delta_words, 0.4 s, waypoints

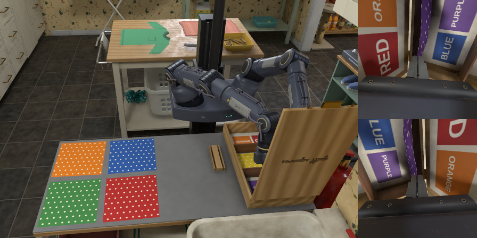R 330 844 704, 4 91 -42, 10 -42 -90, 2. L 453 844 719, 4 91 -42, -10 42 90, 2. Base. Camera 946, 1 62 78, 100 -2 0

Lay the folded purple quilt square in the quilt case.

R left 8 down 16 away 40 tipaway 3 close 2 L left 7 down 15 away 38 tipaway 3 close 2
